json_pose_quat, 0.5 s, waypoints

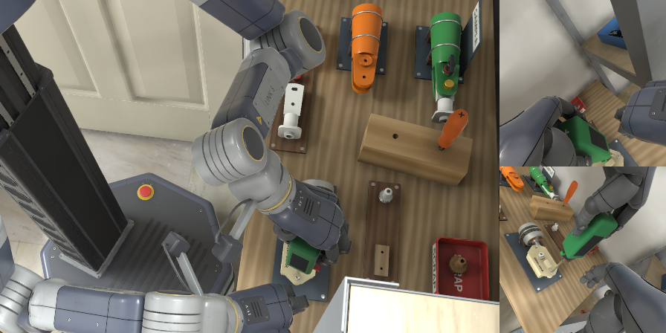R 419 -109 998, 0 0 -100, 70 71 0, 81, tips 15 -1 125, 24 95 125, 6 95 125, -10 40 66, -21 39 60. L 441 -8 1062, 2 -4 -100, -98 -19 -2, 35, tips 6 -21 123, 22 -69 126, 6 -73 126, -13 -66 121, -28 -67 110. Base. Camera 484 -277 1935, -18 36 -91, 89 46 1
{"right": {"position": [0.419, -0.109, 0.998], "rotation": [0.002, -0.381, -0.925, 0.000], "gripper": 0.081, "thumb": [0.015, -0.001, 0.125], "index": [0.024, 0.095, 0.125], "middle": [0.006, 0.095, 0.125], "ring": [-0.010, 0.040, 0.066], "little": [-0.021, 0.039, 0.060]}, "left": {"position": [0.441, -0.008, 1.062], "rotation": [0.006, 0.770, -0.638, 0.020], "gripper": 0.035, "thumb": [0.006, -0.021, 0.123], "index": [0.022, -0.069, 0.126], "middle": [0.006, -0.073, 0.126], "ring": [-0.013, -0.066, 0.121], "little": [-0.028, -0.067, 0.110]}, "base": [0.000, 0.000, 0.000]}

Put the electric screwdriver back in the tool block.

{"right": {"position": [0.420, -0.109, 0.997], "rotation": [0.003, -0.381, -0.925, 0.000], "gripper": 0.080}, "left": {"position": [0.441, -0.009, 1.061], "rotation": [0.006, 0.768, -0.640, 0.017], "gripper": 0.021, "thumb": [0.014, -0.052, 0.114], "index": [0.020, -0.052, 0.121], "middle": [0.005, -0.063, 0.123], "ring": [-0.013, -0.064, 0.121]}}
